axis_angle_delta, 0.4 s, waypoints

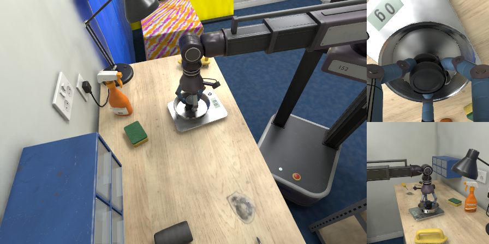R 494 -504 67, 3 -1 -100, 96 -26 3, 44, tips 0 -28 145, 26 16 145, -27 16 146. Camera 958 -187 693, -47 -38 -80, -54 84 -8

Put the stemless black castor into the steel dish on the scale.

position: 0.0 0.0 -0.5; gripper: 2.9; thumb: 0.0 0.9 -0.3; index: -1.9 -0.7 -0.8; middle: 2.2 -0.8 -0.9
